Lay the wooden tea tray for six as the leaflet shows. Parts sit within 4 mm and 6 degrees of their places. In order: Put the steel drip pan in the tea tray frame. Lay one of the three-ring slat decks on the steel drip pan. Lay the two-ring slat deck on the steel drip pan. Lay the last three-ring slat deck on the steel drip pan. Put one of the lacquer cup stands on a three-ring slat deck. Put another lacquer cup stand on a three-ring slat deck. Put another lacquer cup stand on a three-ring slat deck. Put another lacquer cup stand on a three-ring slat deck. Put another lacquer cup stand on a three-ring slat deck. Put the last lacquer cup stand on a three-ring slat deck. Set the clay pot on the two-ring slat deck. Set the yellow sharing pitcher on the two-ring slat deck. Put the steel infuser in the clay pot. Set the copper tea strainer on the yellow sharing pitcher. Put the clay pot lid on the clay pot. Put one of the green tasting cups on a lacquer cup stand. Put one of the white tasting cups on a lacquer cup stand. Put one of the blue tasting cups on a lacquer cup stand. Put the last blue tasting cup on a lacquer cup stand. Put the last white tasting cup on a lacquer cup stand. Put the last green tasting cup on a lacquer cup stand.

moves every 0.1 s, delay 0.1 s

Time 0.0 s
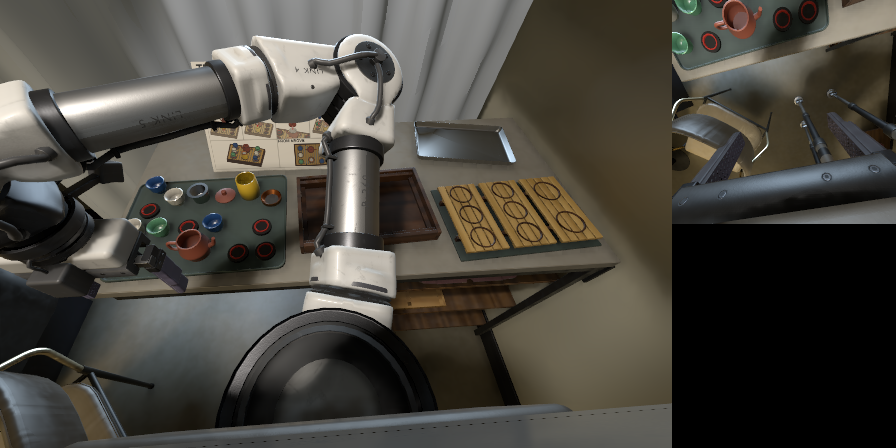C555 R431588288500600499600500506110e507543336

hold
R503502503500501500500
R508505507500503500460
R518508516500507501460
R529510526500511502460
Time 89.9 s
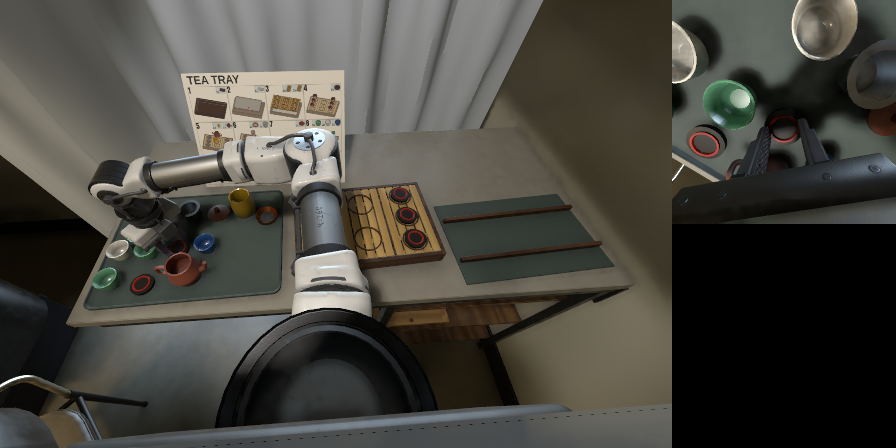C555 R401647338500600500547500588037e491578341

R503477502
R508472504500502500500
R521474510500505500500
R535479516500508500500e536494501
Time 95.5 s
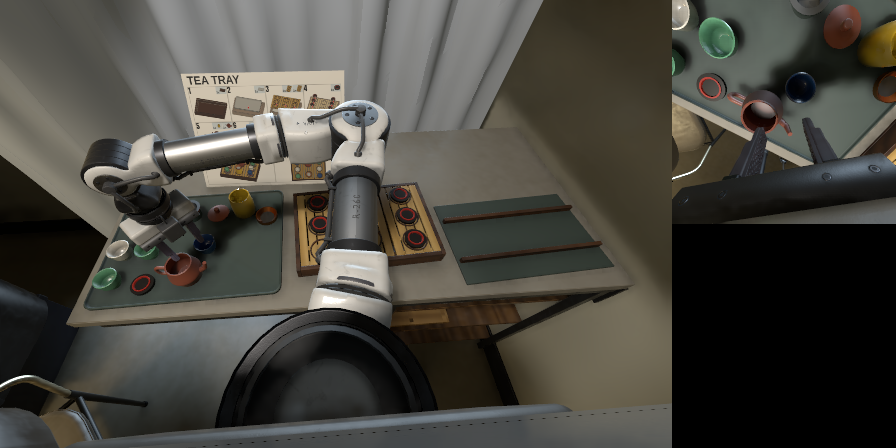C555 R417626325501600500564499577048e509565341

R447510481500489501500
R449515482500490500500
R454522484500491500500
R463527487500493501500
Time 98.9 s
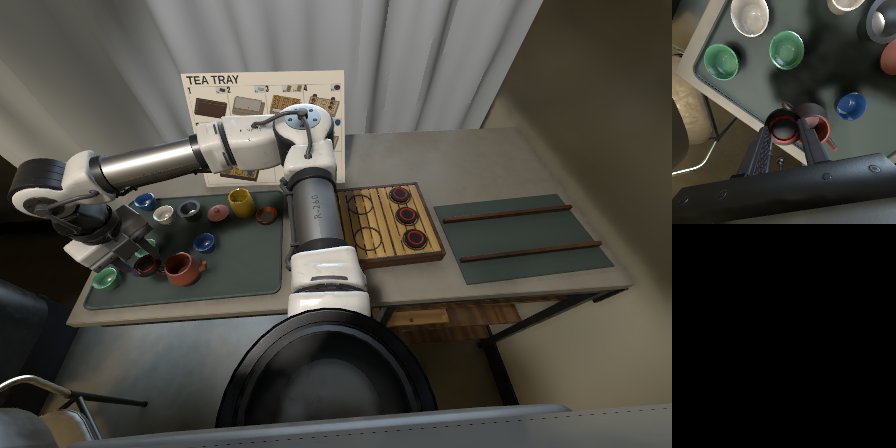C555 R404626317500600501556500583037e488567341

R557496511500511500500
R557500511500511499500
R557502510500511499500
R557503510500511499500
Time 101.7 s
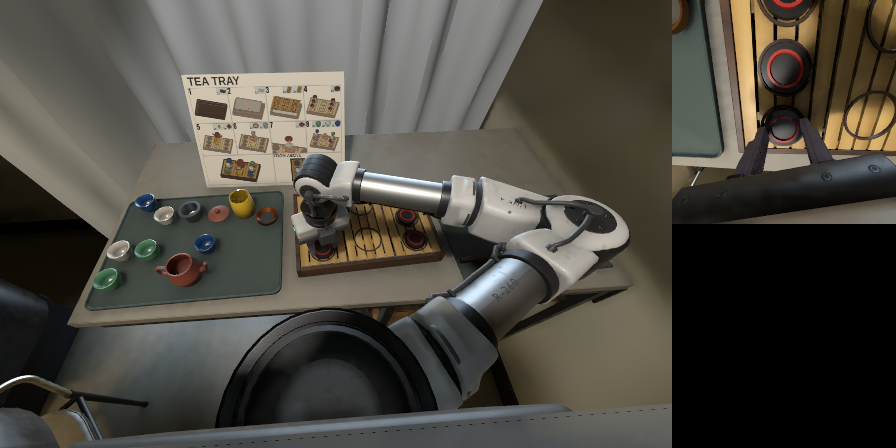C555 R492639333500600500593500537047e576573299

hold
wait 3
R500495500e499500500
R497488500500501500500e498498502
R487485498500506500500
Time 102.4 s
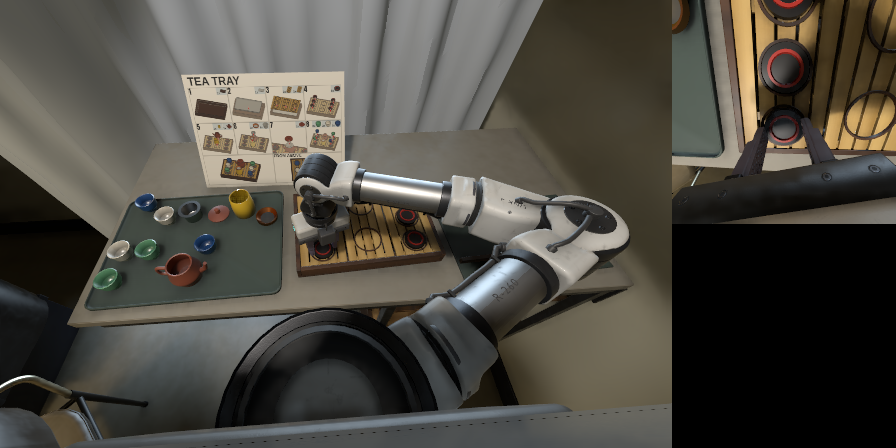C555 R492639333500600500593500537045e576573299

R475486496500512500540
R465489494500516500540
R459491493500519500540
R457494493500520500537
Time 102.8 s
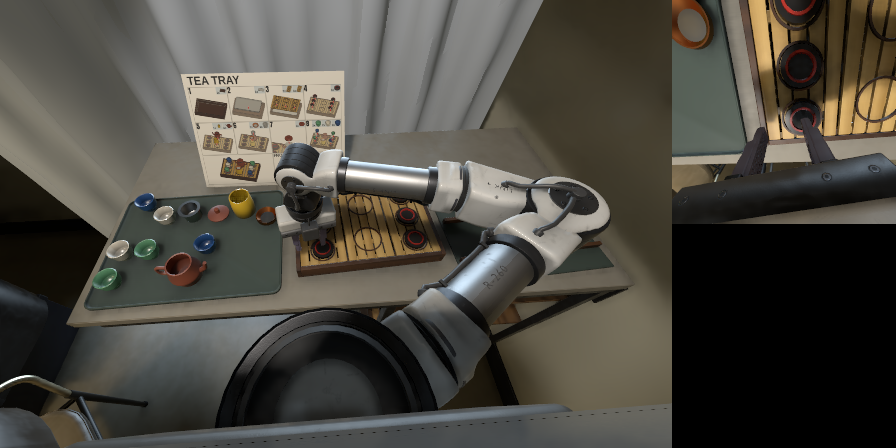C555 R481632331500600500598500520056e567570310

R456495493500520501500
R456496493500520501500
R457496493500521501500
R457497493500521500500e459500529
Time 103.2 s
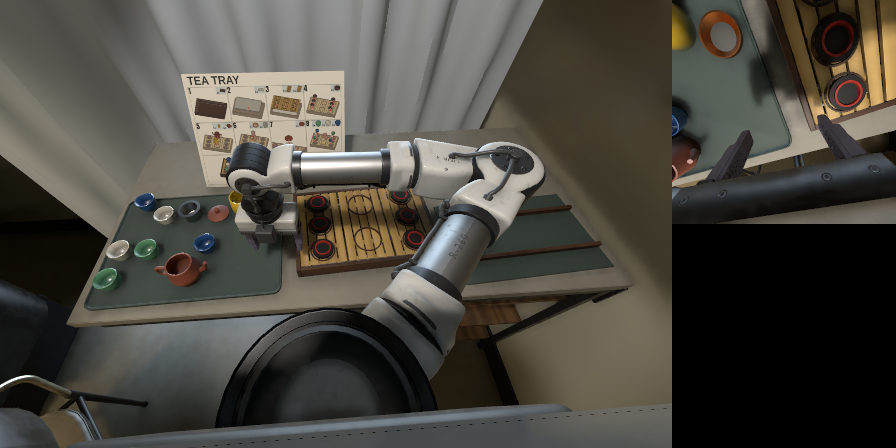C555 R465630329500600500600500495086e556568321

R457497493500521500500
R456498493500520501500
R456498493500520501500
R457499493500520501500
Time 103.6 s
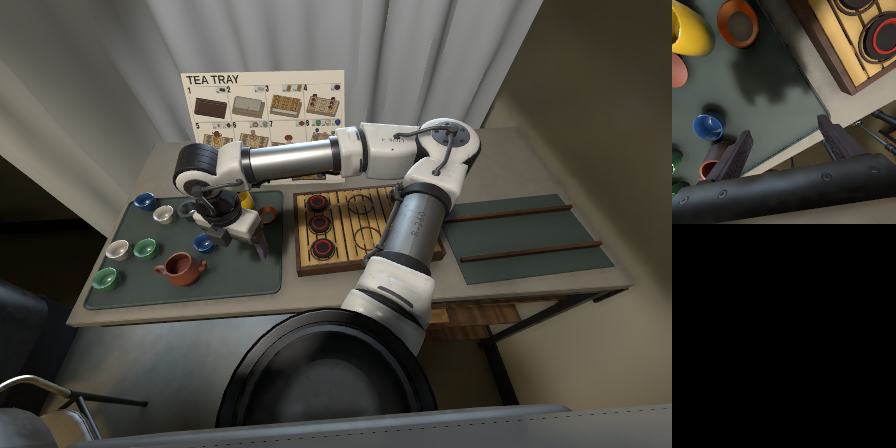C555 R448629326500600500594500466086e538567333

R457500493500521500500
R457501493500521500500
R457501493500520501500
R458502493500519501500e457504507
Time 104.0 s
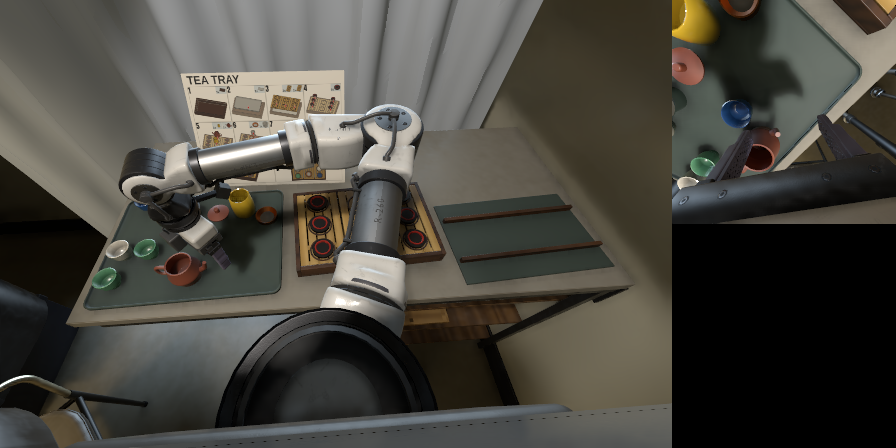C555 R430629323501600500580499440086e518566339

R461503494500518501500
R471505495500514500500
R482506497500509500500
R492504499500504501500
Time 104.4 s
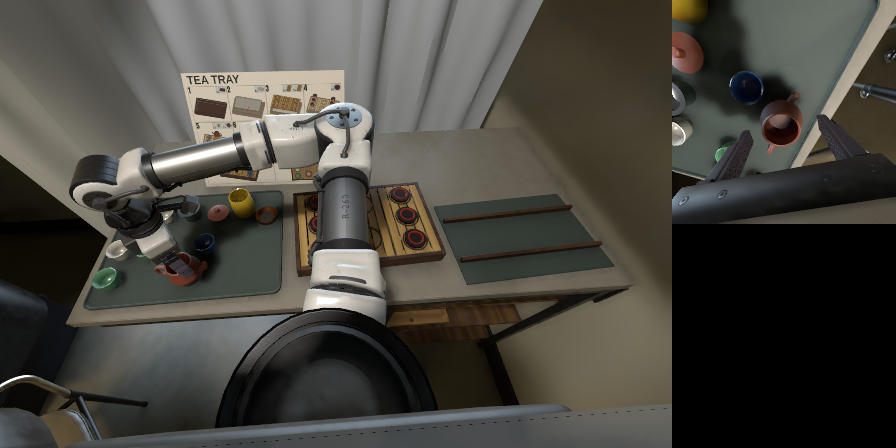C555 R414630321501600500563499422086e502567341

hold
R500500500
hold
R500501500
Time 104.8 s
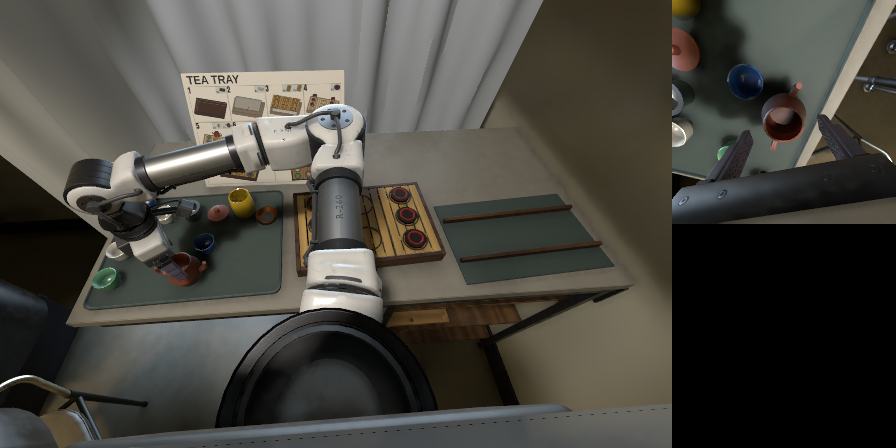C555 R412631320500600500560500420086e500567342

R500507500
R500515500
R499526500
R500533500
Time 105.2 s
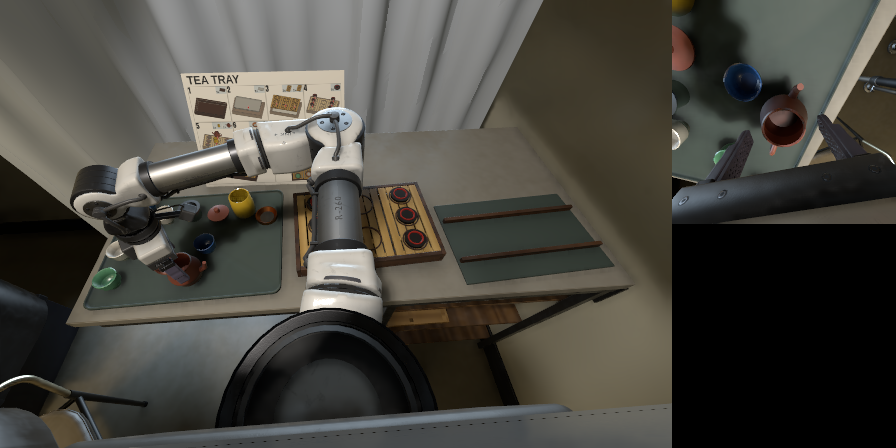C555 R412637320500600500560500420086e500570342

R500528500
R500518500
hold
R500502500
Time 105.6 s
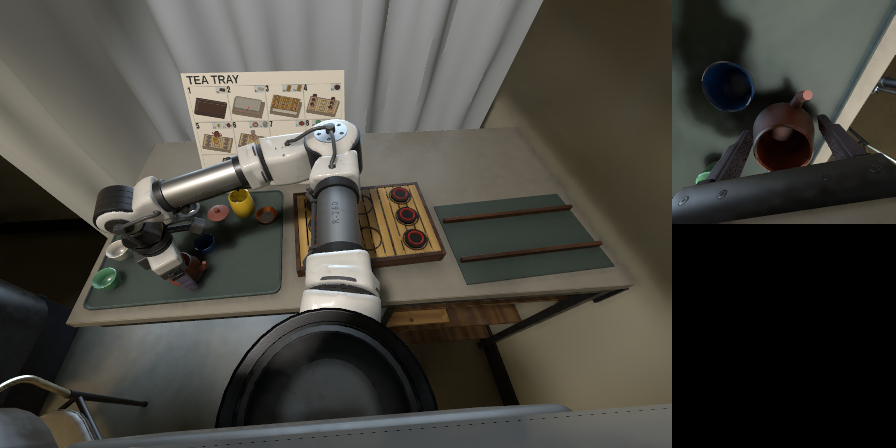C555 R412645320500600500560500420086e500574342

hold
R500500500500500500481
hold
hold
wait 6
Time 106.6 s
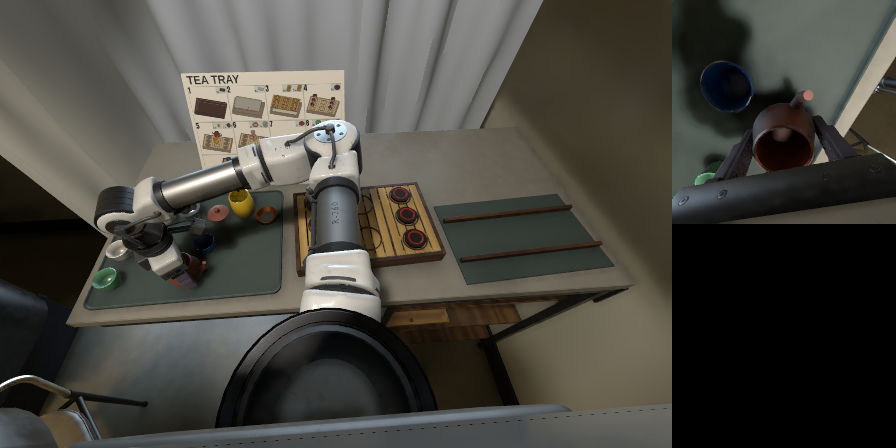C555 R412645320500600500560500420074e500574342

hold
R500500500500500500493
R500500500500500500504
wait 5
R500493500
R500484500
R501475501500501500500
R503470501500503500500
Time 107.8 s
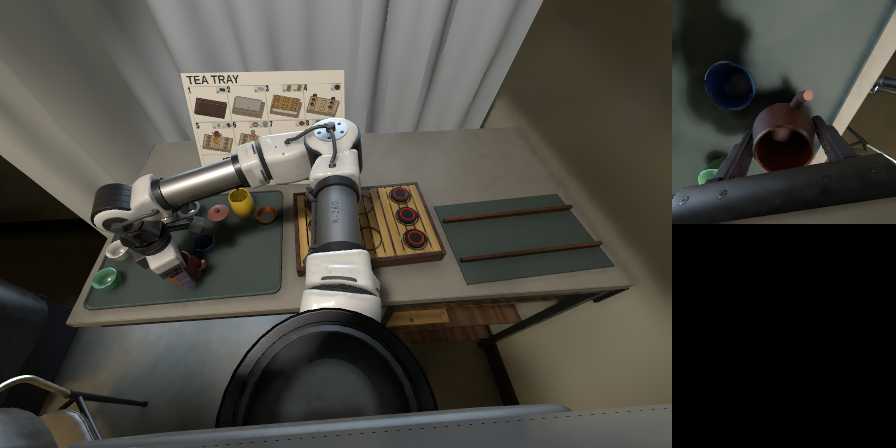C555 R412641320500600500560500420074e500571342

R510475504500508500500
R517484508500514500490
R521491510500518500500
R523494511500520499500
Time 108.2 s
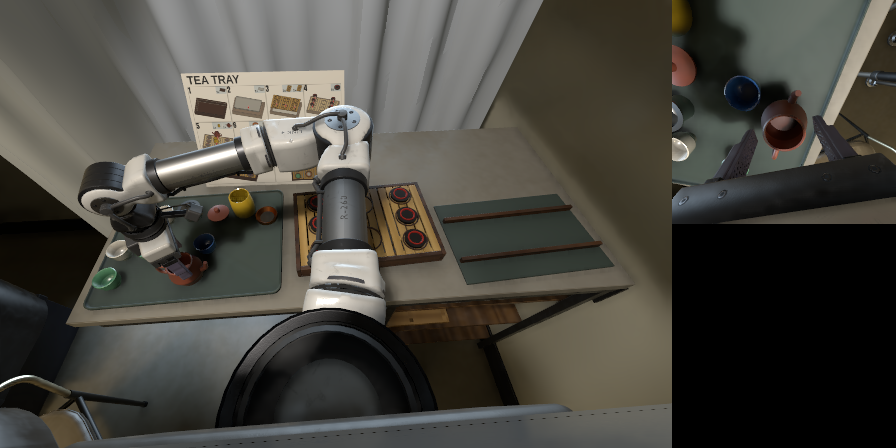C555 R416633322499600500551500414074e504567341

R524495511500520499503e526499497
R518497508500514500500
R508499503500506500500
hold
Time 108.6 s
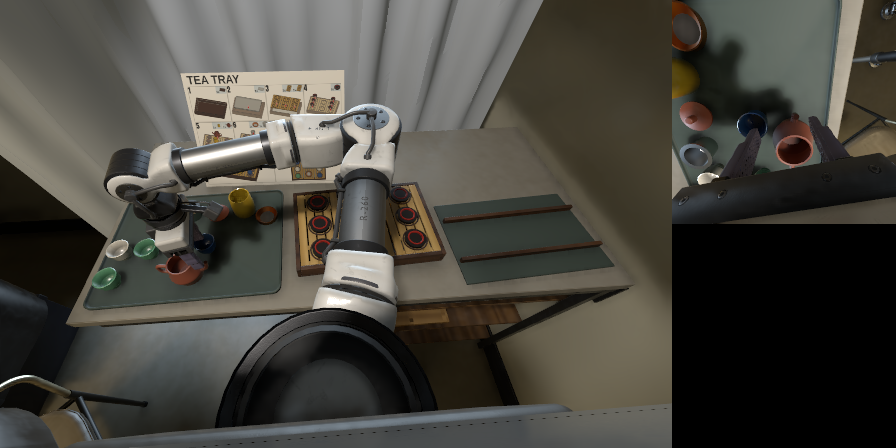C555 R425631326500600500527500404064e514567340

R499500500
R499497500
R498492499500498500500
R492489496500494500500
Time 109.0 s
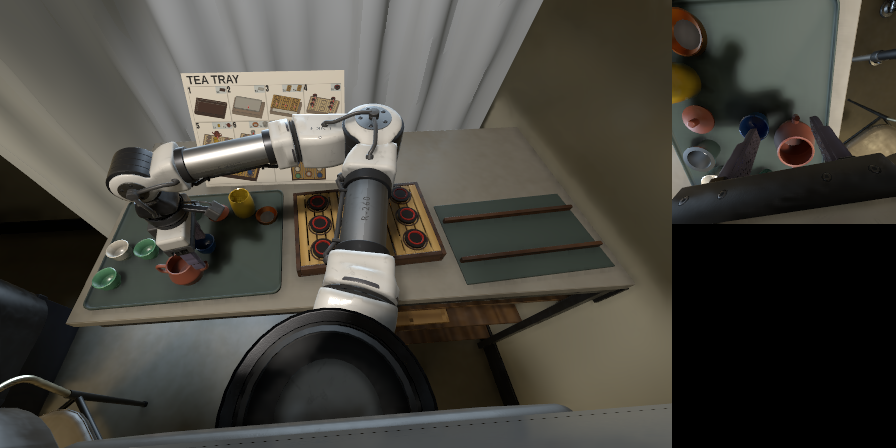C555 R425630326500600500526500404067e514566340

R484491493500489500500
R477497491500485500519
R476503490500484500500
R480508491500486500500
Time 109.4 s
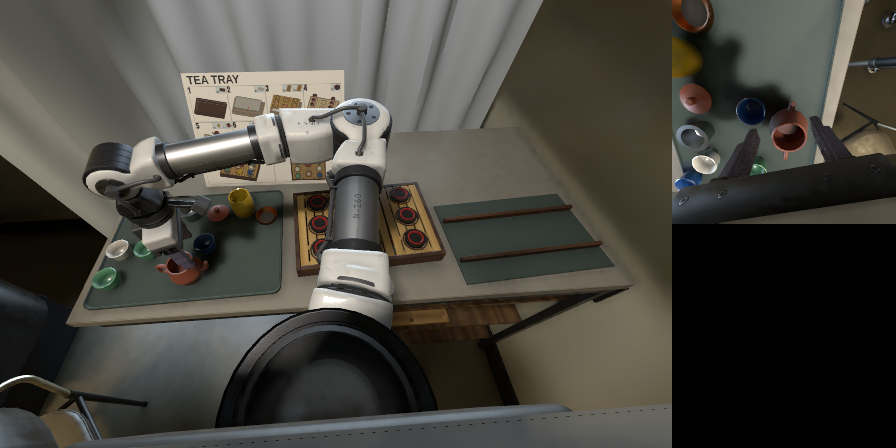C555 R418627323500600500542500409067e505565341

R486511494500491500500
R493510498500495500500
hold
R500501500
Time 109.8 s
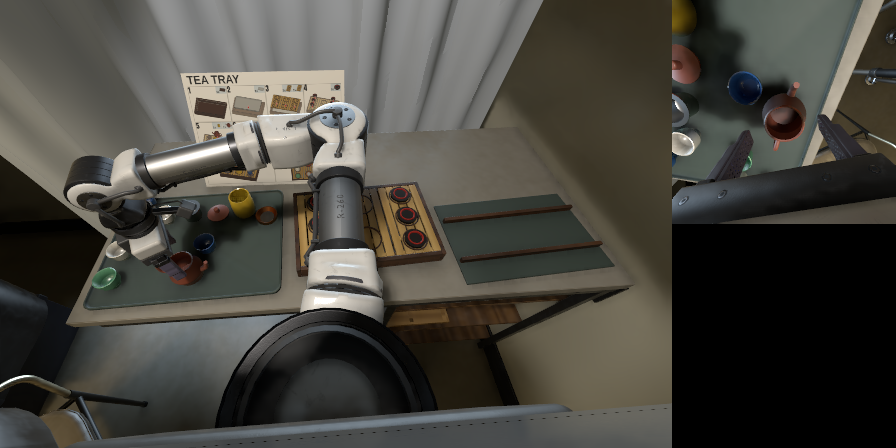C555 R413631321500600500552500415086e501567341

hold
hold
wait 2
R499507500
R499516499
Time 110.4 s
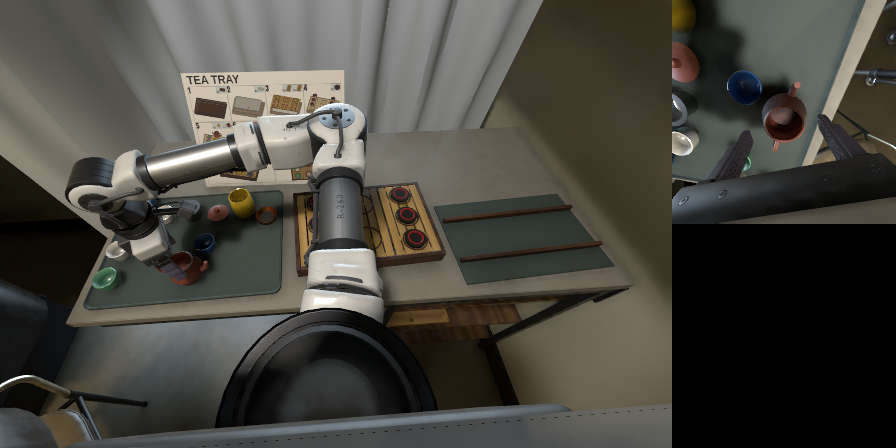C555 R413631321500600500553500415086e501567342

R499527499
R500533500
R500528501
R500518500
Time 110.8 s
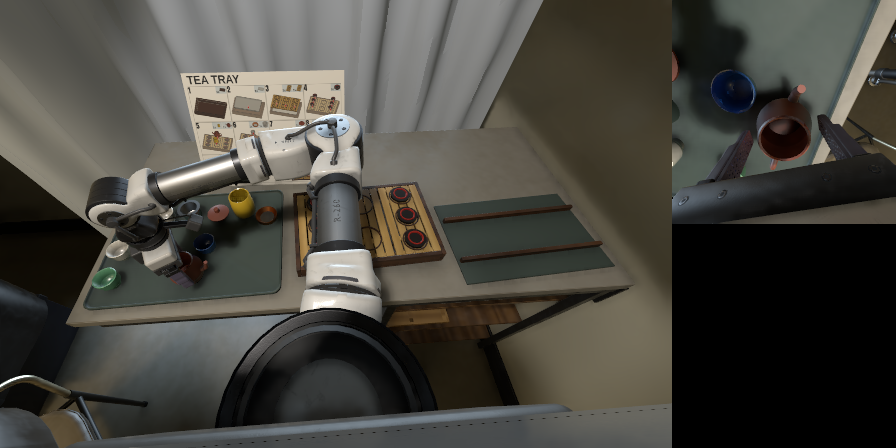C555 R413643321500600500553500415086e500573342

R500508499
hold
R500500500
R500500501500500500481
hold
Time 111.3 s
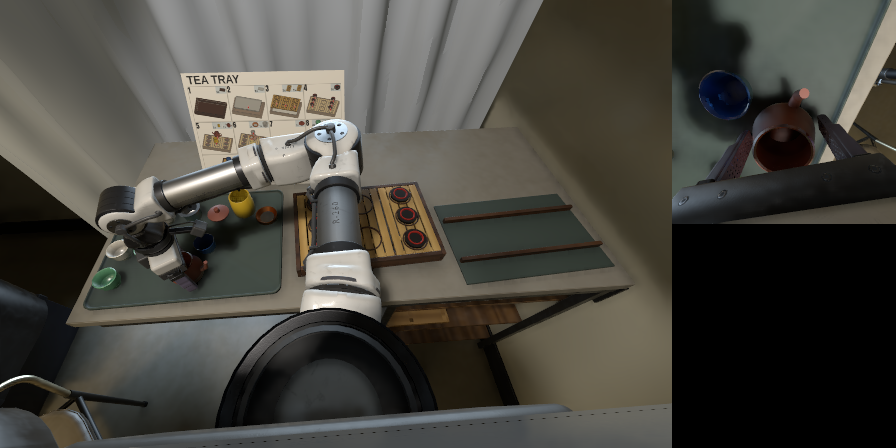C555 R413646321500600500553500415086e500574342

R500500500
hold
hold
hold
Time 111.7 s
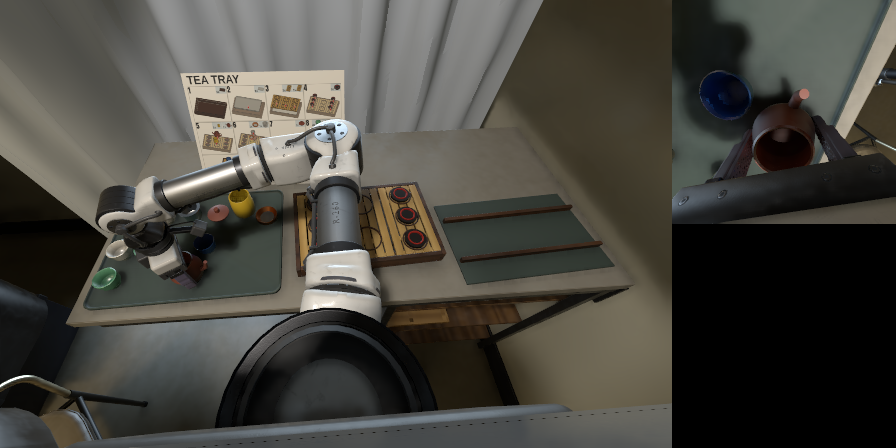C555 R413646321500600500553500415074e500574342

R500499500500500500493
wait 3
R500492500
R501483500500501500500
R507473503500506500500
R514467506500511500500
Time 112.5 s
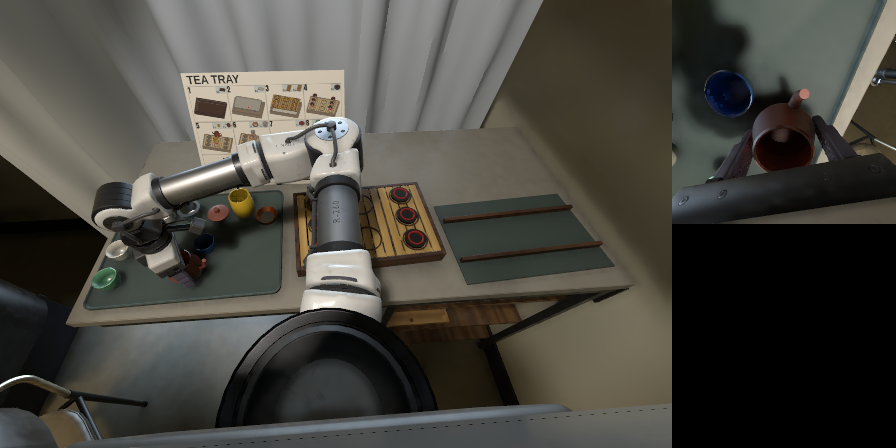C555 R413642321500600500552500415074e500572342

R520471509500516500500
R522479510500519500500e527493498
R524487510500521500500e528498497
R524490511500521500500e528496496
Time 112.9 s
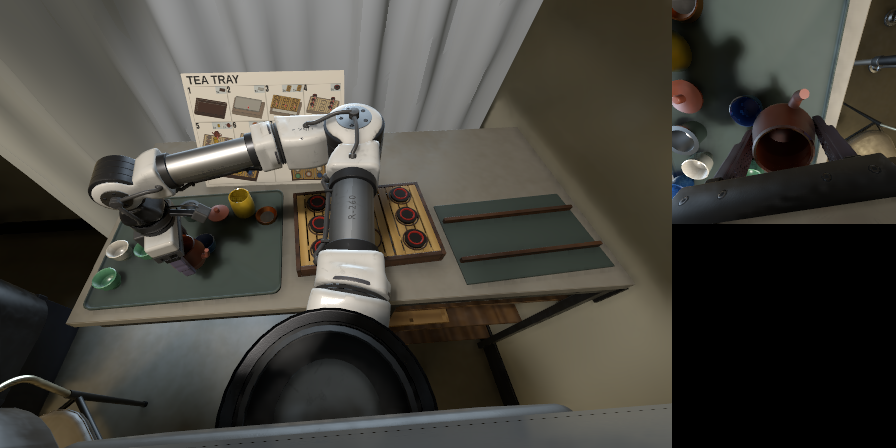C555 R421631325500600500530500405074e512567341

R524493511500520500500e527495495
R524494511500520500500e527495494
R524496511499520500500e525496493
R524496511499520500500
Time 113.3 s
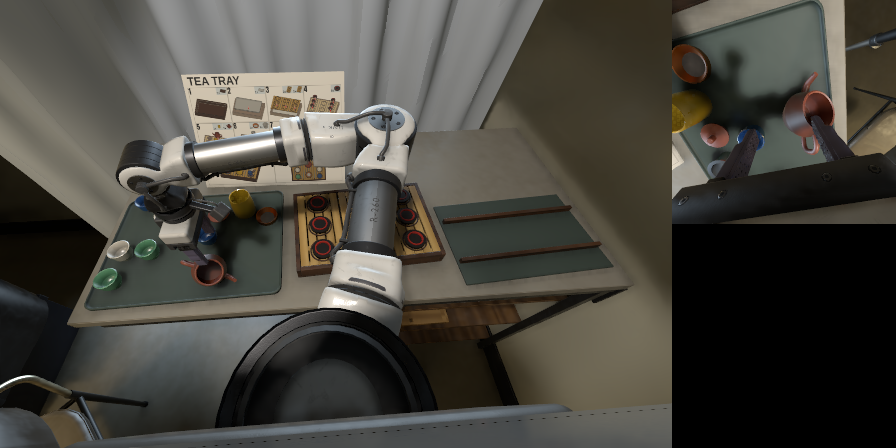C555 R431628329499600500501500400067e523565338

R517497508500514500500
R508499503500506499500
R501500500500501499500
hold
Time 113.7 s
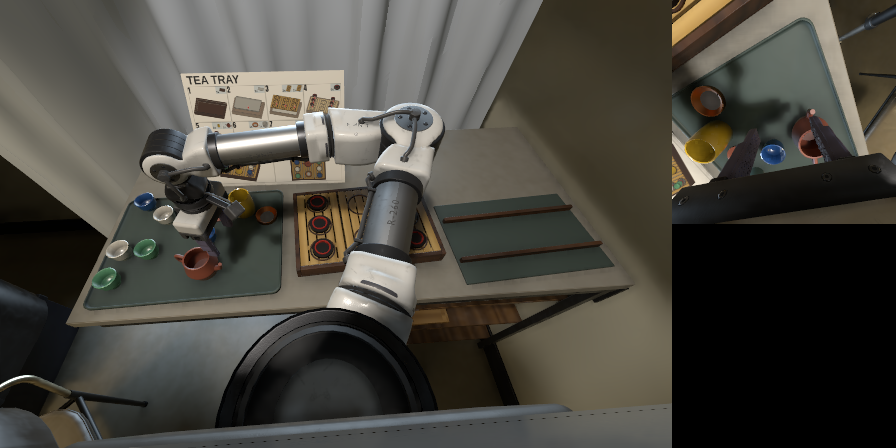C555 R437627332500600500485500401067e527564337

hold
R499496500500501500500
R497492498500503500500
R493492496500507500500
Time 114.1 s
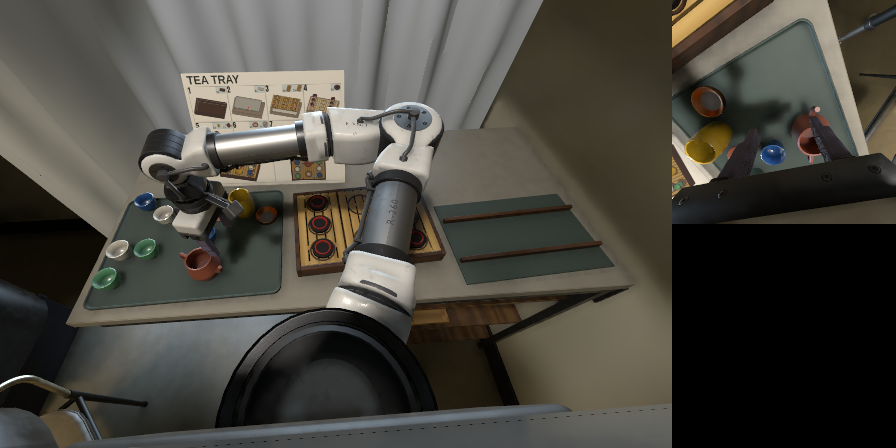C555 R437626332500600500484500401067e527564337

R489496493500511500519
R485500491500514500500
R483503490500516500500
R482505490500517500500
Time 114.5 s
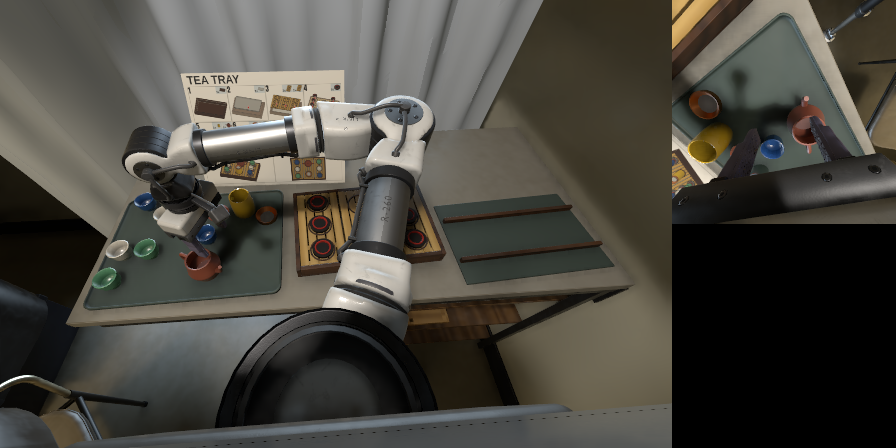C555 R432624329500600500468500405072e520562338

R483507490500517500500
R484510491500516500500
R486511492500514501500
R490512494500510501500
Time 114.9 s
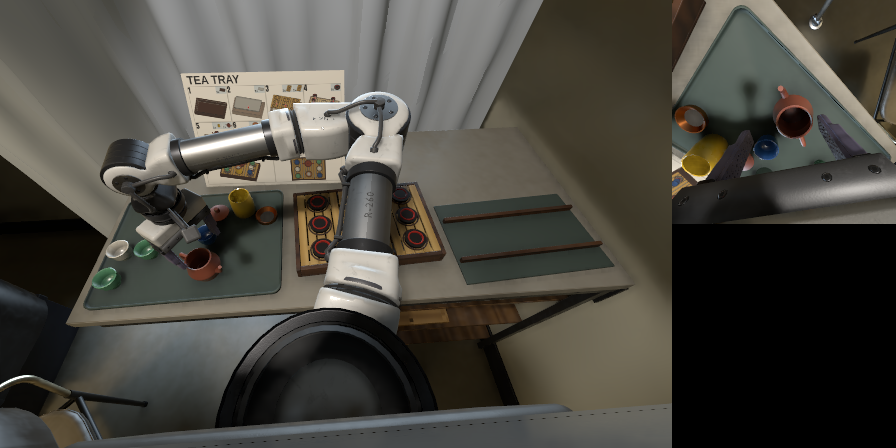C555 R425628325500600500446500416086e513562340

R494510496500506500500
R497506498
R499502500
hold
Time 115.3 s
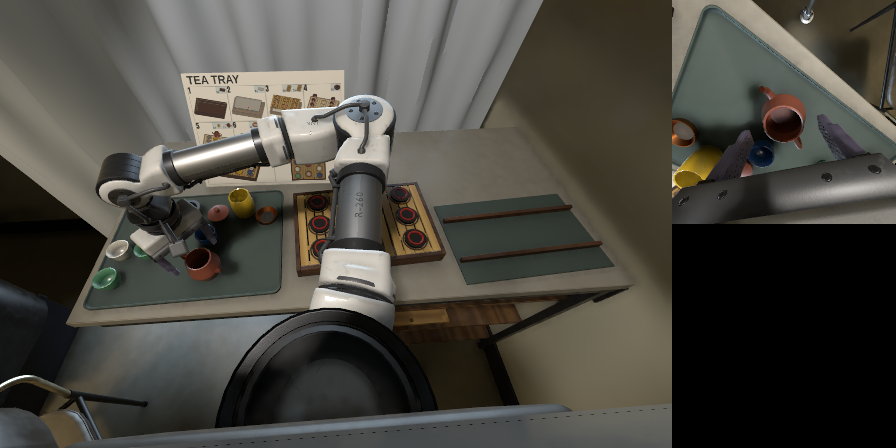C555 R423631323500600500440500420086e511563340

hold
R500505501
R500511501
R500521501
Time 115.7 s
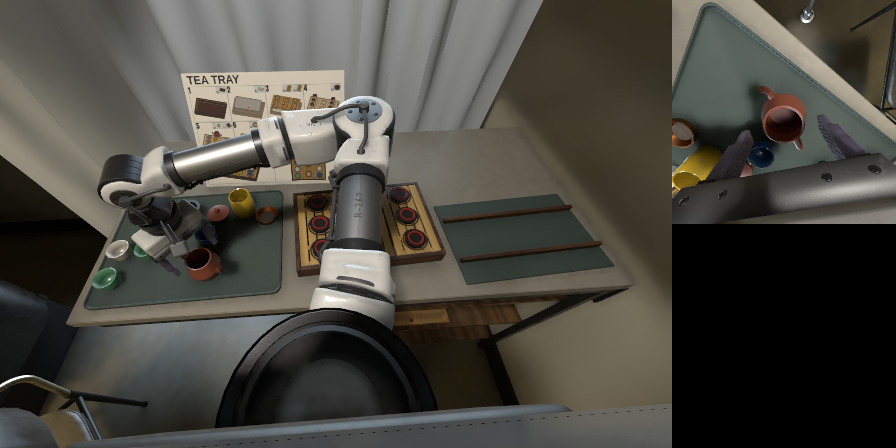C555 R423633324500600500440500420086e511564341

R500528501500501501500
R500530501
R500526500
R500518500
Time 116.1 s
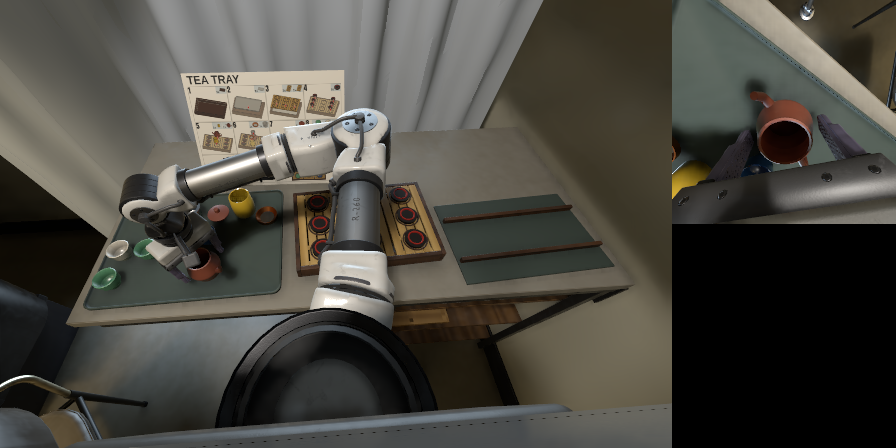C555 R423644324500600500439500421086e510570341

R500512500
hold
hold
hold
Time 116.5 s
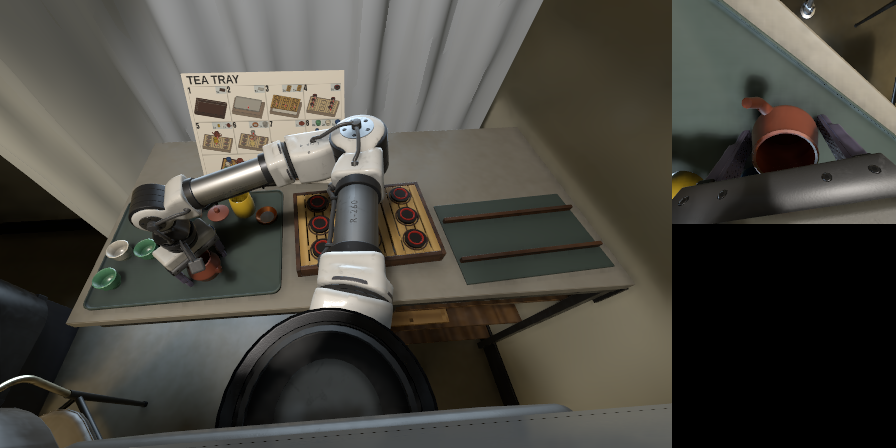C555 R423648324500600500439500420086e510571341

R500500500500500500481
hold
hold
hold
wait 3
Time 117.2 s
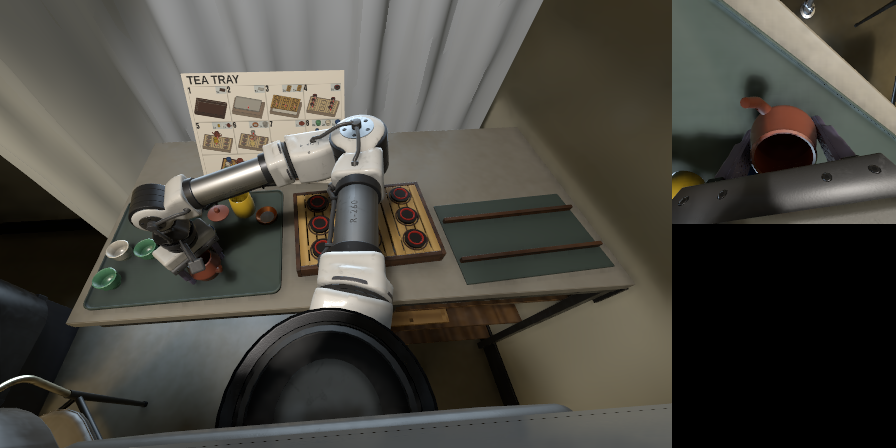C555 R423648324500600500439500420072e510571341

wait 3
R500495500
R500490500
R500487500
R500488500
R500492500
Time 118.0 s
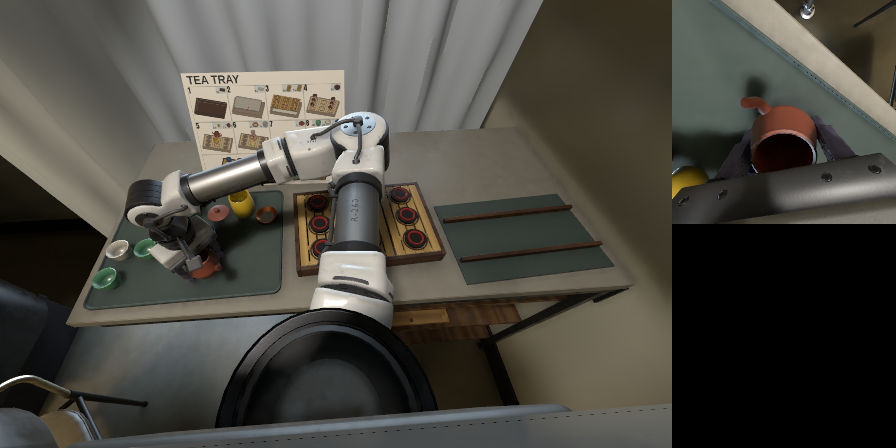C555 R423644324499600500439500420072e510570341

hold
R500499500
hold
R500498500
R502493501500501500500e502501499
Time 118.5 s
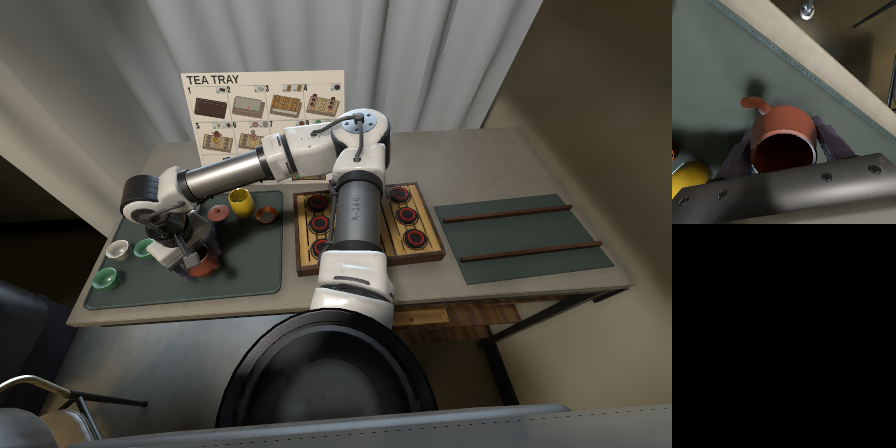C555 R423642324500600500439500421072e511569341

R505488502500504500500e507498499
R512485505500509500500
R519484509500515500500
R524488510500518499500
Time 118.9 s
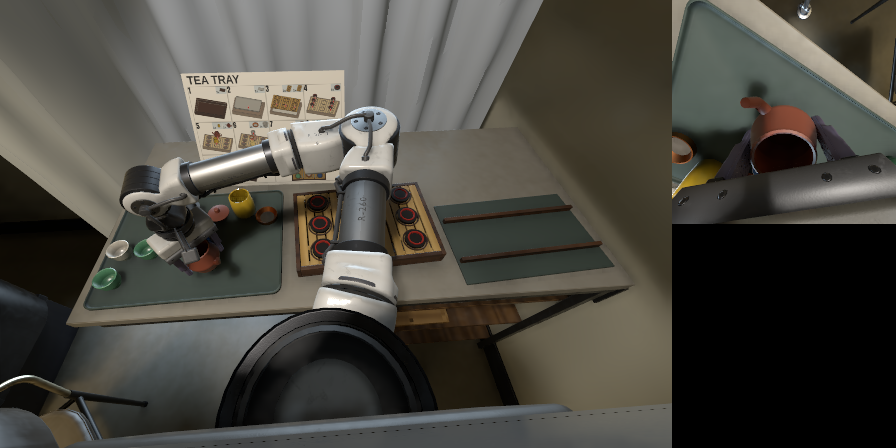C555 R426638326499600500433500426072e514568340

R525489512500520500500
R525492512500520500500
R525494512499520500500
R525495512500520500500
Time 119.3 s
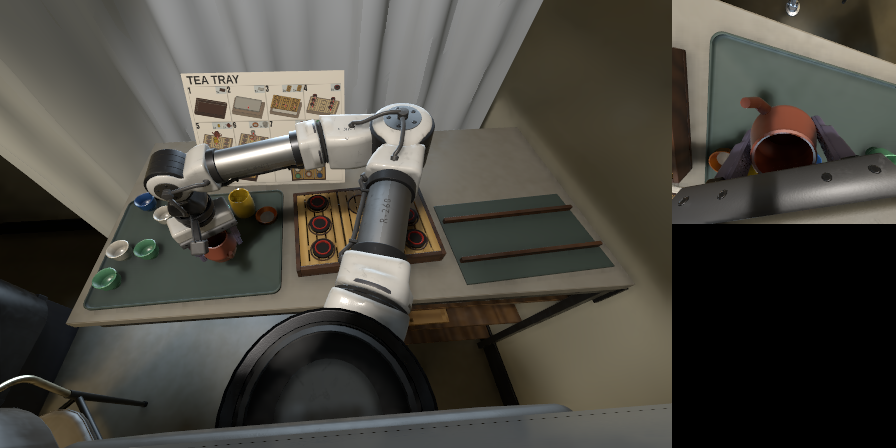C555 R437634331500600500413500451072e527564337

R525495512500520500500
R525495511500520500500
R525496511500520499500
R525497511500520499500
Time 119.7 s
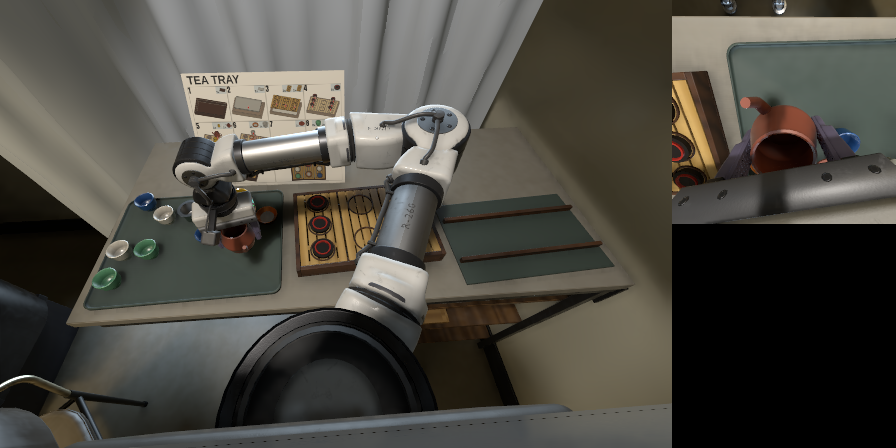C555 R448632336500600500402500478072e538562332

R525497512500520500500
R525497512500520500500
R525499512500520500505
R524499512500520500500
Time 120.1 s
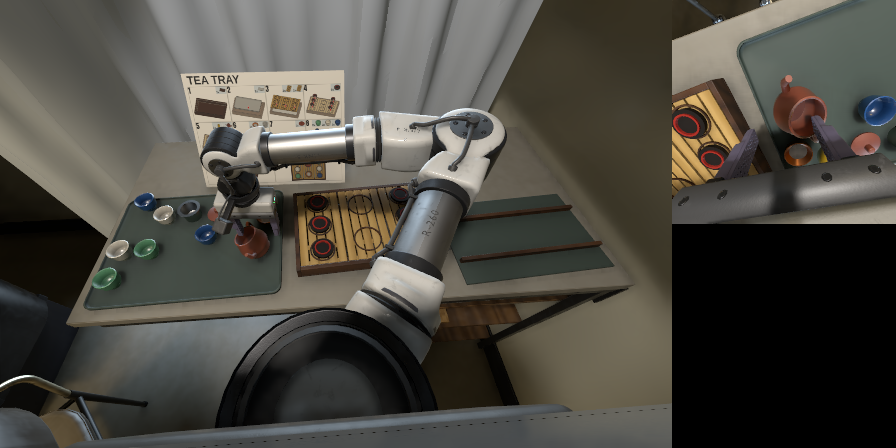C555 R457631340500600500400500503072e545561328

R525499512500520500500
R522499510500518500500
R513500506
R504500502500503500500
